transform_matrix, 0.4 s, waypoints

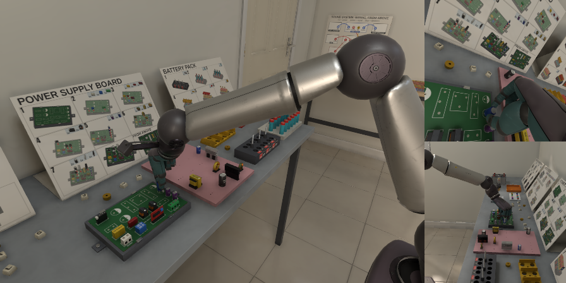R 662 169 834, 1 -1 -100, 93 -37 1, 4, tips 15 33 124, 16 59 125, 7 44 65, -10 42 58, -21 41 53. Base. Camera 182 515 1251, 58 -68 -45, -76 -65 2
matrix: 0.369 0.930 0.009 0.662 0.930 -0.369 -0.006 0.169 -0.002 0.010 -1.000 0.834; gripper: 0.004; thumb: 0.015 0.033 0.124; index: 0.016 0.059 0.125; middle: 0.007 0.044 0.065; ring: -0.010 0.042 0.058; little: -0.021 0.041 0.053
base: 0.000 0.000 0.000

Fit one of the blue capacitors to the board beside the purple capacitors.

matrix: 0.369 0.930 0.003 0.662 0.930 -0.369 0.000 0.168 0.001 0.003 -1.000 0.829; gripper: 0.000; thumb: 0.016 0.039 0.122; index: 0.017 0.053 0.123; little: -0.022 0.041 0.052
